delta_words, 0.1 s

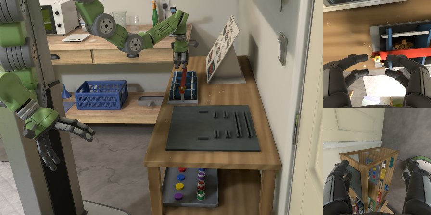R -292 511 849, 60 80 -2, -80 60 -1, 126, tips 18 -74 147, 18 74 147, -18 74 147, -18 -74 147. L 71 576 1723, 0 100 0, -22 0 -97, 36, tips 19 26 130, 18 -26 130, -18 -26 130, -18 26 130. Base. Camera 640, -3 42 91, 100 6 0

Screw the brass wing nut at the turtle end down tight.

R right 0 tipaway 0i500500500 L left 1 down 1 ccw 1 close 10t500495500i500505500m500504500r500495500 B500500500
